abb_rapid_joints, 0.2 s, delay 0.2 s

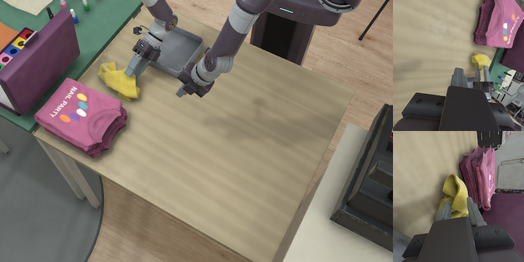R joints 35 66 50 83 -19 -74 -98, 416 -353 65, 80 -18 -57, 56 -12 82, 40. L joints -28 44 38 73 81 22 -45, 460 -120 178, 13 -49 -86, 1 -87 50, 0. Torso joints 875. Base. Camera 1090 299 1300, -42 -24 -88, -50 87 0
T_ROB_R: MoveAbsJ [35.1,66.4,50.4,82.7,-19.4,-73.7,-98.2], vmax, fine, tool0;
T_ROB_R: g_MoveTo 40.4;
T_ROB_L: MoveAbsJ [-28.1,43.9,38.0,72.6,80.8,22.2,-45.3], vmax, fine, tool0;
T_ROB_L: g_MoveTo 0.0;
Set_torso [875.2];
Set_base [0.0,0.0,0.0];

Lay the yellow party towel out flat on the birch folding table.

T_ROB_R: MoveAbsJ [34.2,66.9,49.9,81.7,-18.5,-73.2,-97.9], vmax, fine, tool0;
T_ROB_L: g_MoveTo 0.4;
Set_base [0.1,-0.1,0.0];
